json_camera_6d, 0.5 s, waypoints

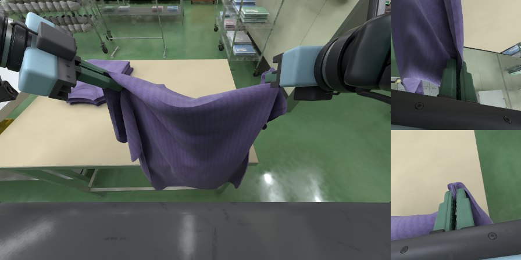R 169 -114 288, -10 -25 96, 99 -6 8, 5. L -170 -100 282, 54 8 84, -33 -89 30, 3. Base. Head 0 55. Camera 1289, 0 -57 -82
{"right": {"position": [0.169, -0.114, 0.288], "rotation": [-0.040, -0.967, -0.253, 0.994, -0.064, 0.085], "gripper": 0.005}, "left": {"position": [-0.170, -0.100, 0.282], "rotation": [-0.776, 0.440, 0.451, -0.332, -0.894, 0.301], "gripper": 0.003}, "base": [0.000, 0.000, 0.000], "head": [0.000, 0.960]}

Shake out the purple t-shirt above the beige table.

{"right": {"position": [0.170, -0.115, 0.290], "rotation": [-0.039, -0.967, -0.250, 0.994, -0.063, 0.086], "gripper": 0.000}, "left": {"position": [-0.170, -0.101, 0.284], "rotation": [-0.776, 0.442, 0.451, -0.332, -0.893, 0.303], "gripper": 0.000}, "base": [0.124, -0.001, 0.008], "head": [0.000, 0.960]}
